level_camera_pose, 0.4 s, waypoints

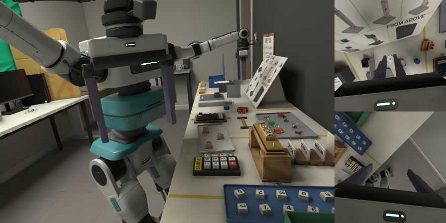R -71 136 382, 0 100 -1, -90 -1 -43, 128. L 454 223 1293, 0 100 0, -31 0 -95, 24. Base. Camera 378, -3 29 96, 99 12 0
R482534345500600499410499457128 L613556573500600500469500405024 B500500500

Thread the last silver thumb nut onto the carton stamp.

R482534345500600500410499457128 L614556573500600500469500405013 B504500474
